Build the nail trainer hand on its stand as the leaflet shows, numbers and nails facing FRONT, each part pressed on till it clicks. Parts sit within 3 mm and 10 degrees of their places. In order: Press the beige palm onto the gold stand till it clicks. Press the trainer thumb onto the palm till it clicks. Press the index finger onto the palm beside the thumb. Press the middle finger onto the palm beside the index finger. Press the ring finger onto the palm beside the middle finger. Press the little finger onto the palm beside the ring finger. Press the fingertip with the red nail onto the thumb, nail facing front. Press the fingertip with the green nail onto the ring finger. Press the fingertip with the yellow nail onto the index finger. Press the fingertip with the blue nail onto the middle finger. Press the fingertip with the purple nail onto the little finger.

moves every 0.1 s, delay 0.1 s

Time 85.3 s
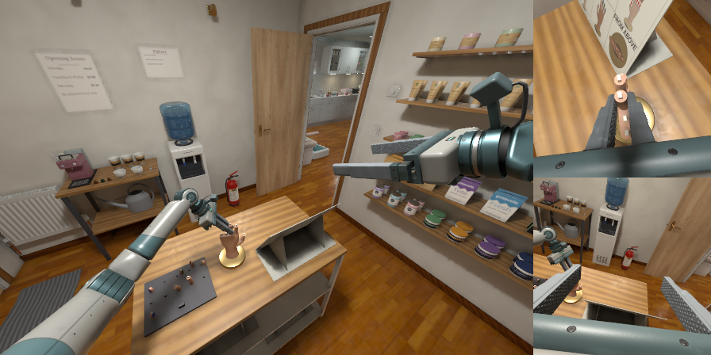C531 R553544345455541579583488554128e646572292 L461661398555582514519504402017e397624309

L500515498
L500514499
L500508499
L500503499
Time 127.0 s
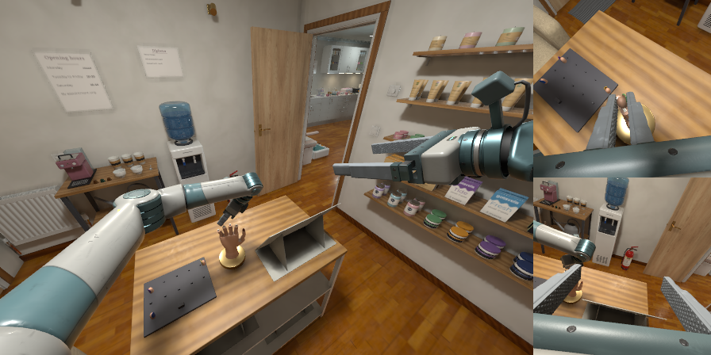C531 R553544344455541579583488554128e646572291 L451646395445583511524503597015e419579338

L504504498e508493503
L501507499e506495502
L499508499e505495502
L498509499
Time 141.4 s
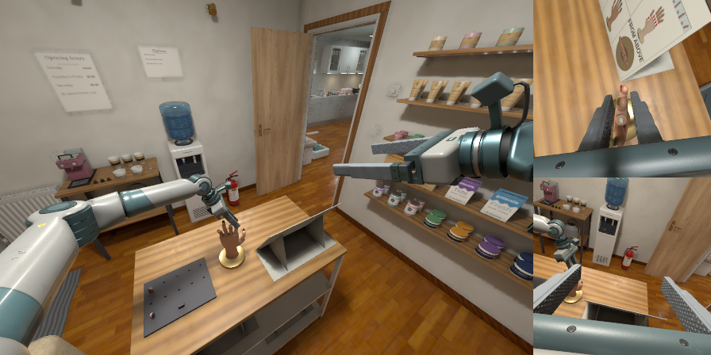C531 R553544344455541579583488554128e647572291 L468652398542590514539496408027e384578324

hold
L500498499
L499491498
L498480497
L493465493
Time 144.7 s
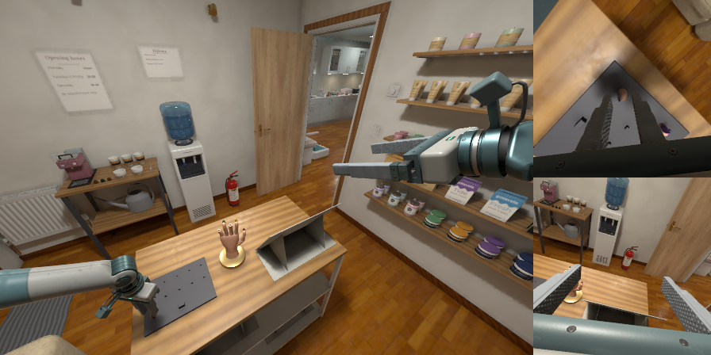C531 R553544345455541579583488554128e647572291 L391697329498600501401498513031e346579279

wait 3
L501499499
hold
hold
L502505500
L502512501
L501520501
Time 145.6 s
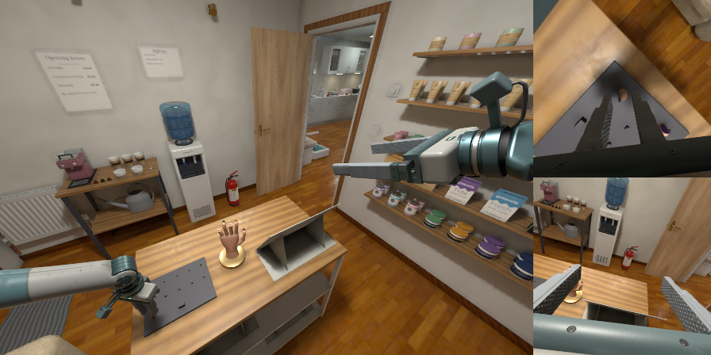C531 R553544345455541579583488554128e647572291 L391698329497600501401497513031e346580279

L501523500
L500520499500500500500
L500514499
hold
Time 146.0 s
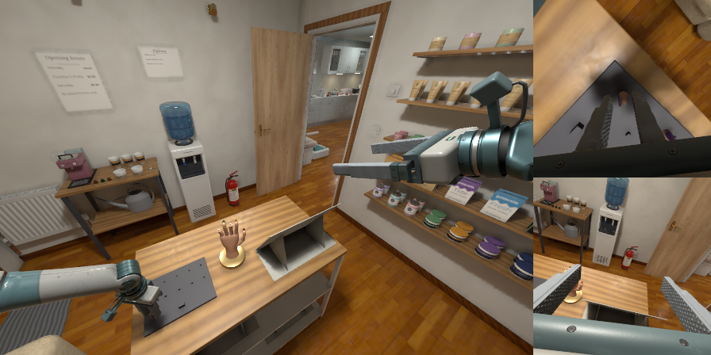C531 R553544345455541579583488554128e647572291 L391704330497600500401497513031e348583281

hold
L500500499
hold
L500499499500500500468
hold
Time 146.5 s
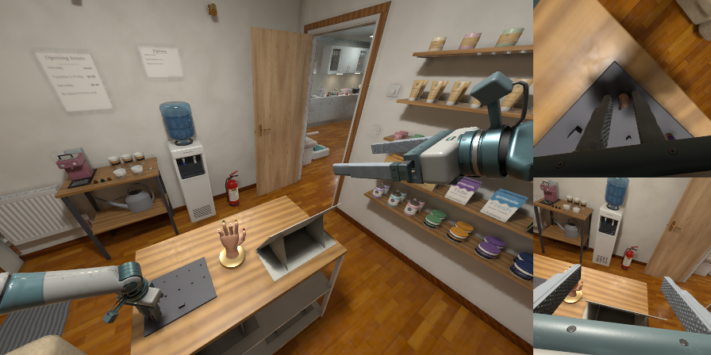C531 R553544345455541579583488554128e647572291 L391706330498600500401498513031e348584282

hold
hold
hold
hold
L502491500
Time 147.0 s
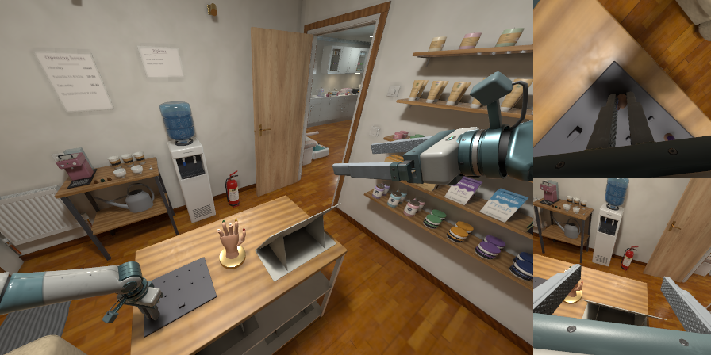C531 R553544345455541579583488554128e647572291 L391706330498600500401498513015e348584282

L505482503500499500500
L515469512500495500500
L526460521500489500500
L536456529499478500500e511492525
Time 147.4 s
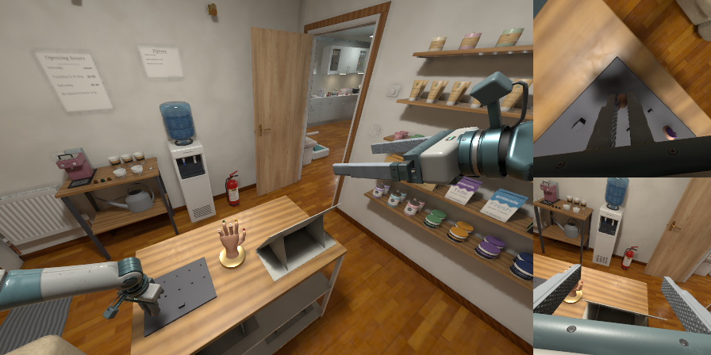C531 R553544345455541579583488554128e647572291 L394701332498600500401498510015e348583282

L541455533499468500500e516493532
L543456535499461500500
L543456536500459500500
L544457536500458500500
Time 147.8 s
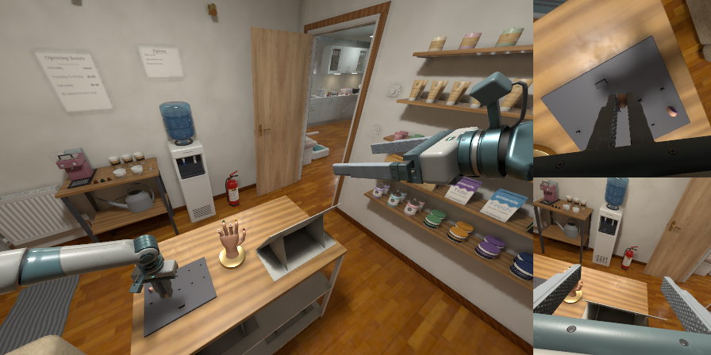C531 R553544345455541579583488554128e647572291 L406687342498600499403498477015e351580290

L544458536500457500500
L544459536500457500500
L545460537500457500500
L545461538500457500500e533494539
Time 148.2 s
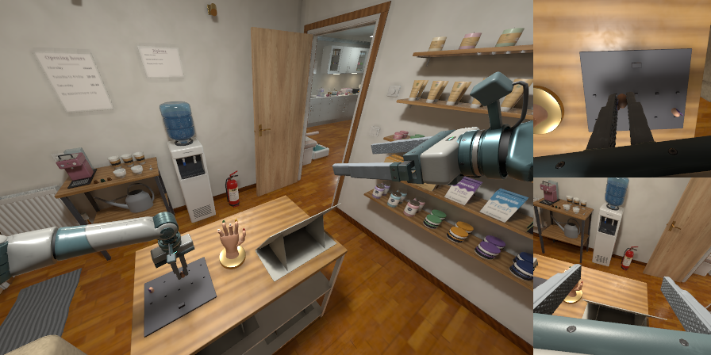C531 R553544345455541579583488554128e647572291 L420674354498600498424497435015e359580301

L546461538500457500500
L546461538501457500500
L546462538501458500500
L546463538501458500500
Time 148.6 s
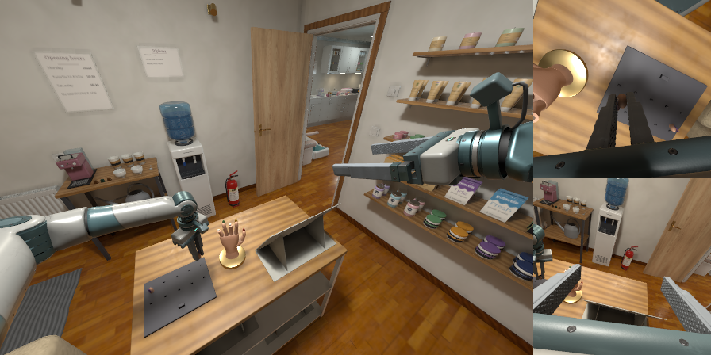C531 R553544344455541579583488554128e647572291 L434662366499600497461497408015e369578312

L547464539501458500500
L548466540500462500500e550490537
L547469539500468500500e551488535
L540476533501479500500
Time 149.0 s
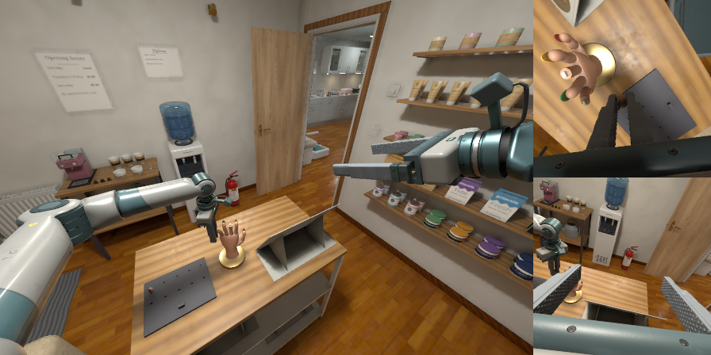C531 R553544344455541579583488554128e647572291 L449651379500600497505497400015e382576323

L531483525
L518491515501495500500
hold
hold
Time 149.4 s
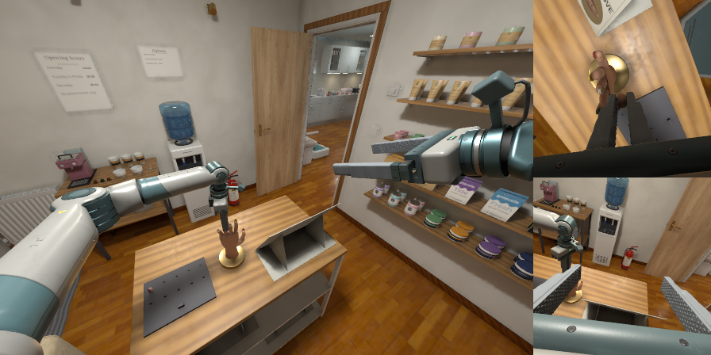C531 R553544344455541579583488554128e646572291 L458646387501600497519497402015e394572330

hold
hold
hold
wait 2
L498499498
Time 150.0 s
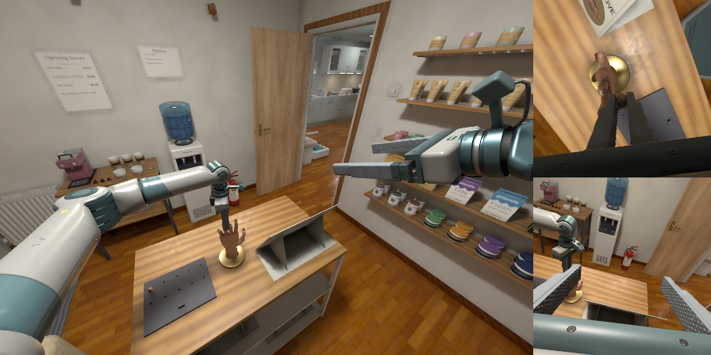C531 R553544344455541579583488554128e646572291 L459646387501600498519497402015e395572331

hold
hold
L499499499
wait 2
L501499503
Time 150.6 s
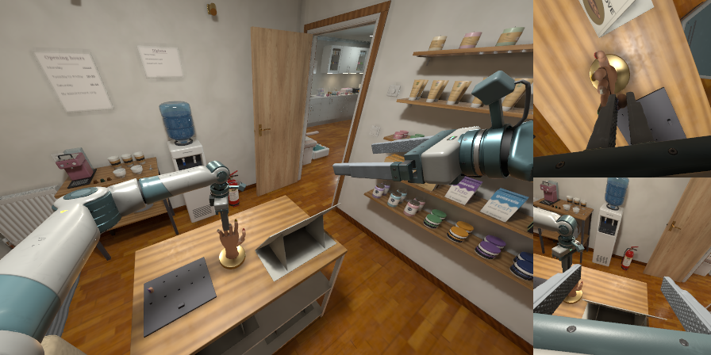C531 R553544344455541579583488554128e646572291 L458646387501600498519497402015e395572331

L501499507
L503499515
L504499521499500500500
L505500521
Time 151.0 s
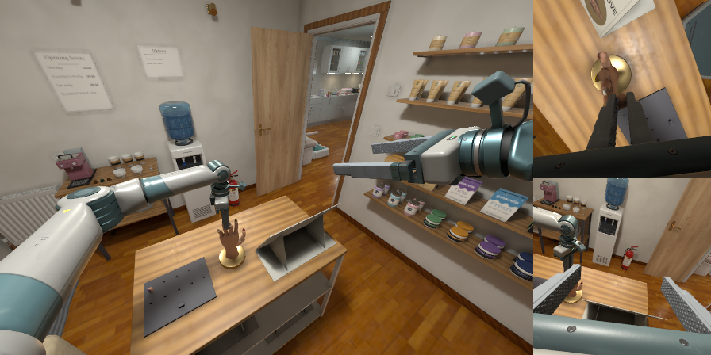C531 R553544344455541579583488554128e646572291 L459646389501600497519497402015e397573332

L503501517
L502503510
L500504504
L500506500
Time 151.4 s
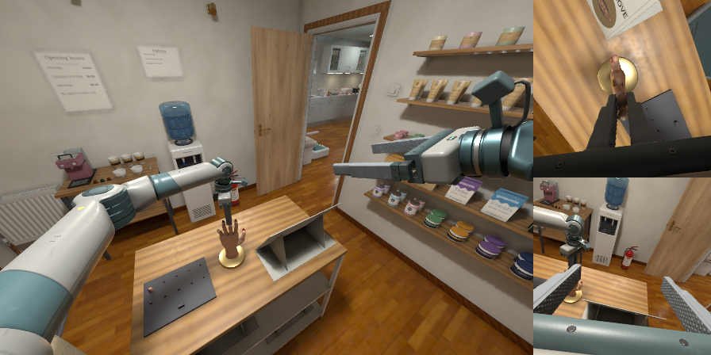C531 R553544344455541579583488554128e646572291 L460646395501600496519496402015e402573334

L499508499
L499510499
L499511499
L499513499
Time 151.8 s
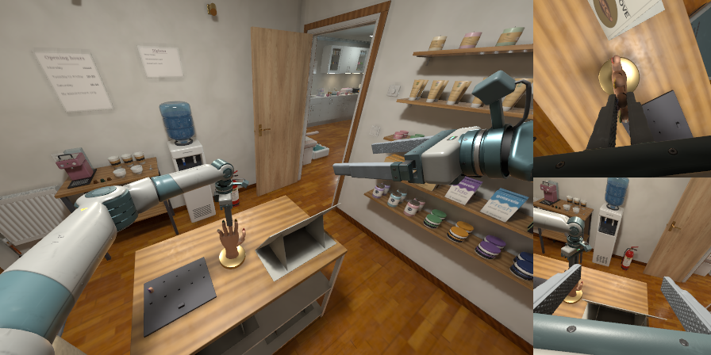C531 R553544344455541579583488554128e646572291 L460649396501600496519496402015e403574334

L499516499
L499515499
hold
L499507499
